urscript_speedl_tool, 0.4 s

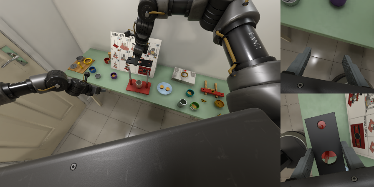R -20 399 492, -20 98 6, 25 -1 97, 55. L -300 571 385, 16 85 50, 95 0 -30, 65. Base. Camera 648, 0 85 52, 100 0 0

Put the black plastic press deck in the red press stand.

speedl(in_tool([-0.011, -0.056, 0.054, 0.01, 0.00, -0.01]), a=5) # right
rq_move(153) # right
speedl(in_tool([0.000, 0.000, 0.000, 0.00, 0.00, 0.00]), a=5) # left
rq_move(104) # left
set_base([0.000, 0.000, 0.000])
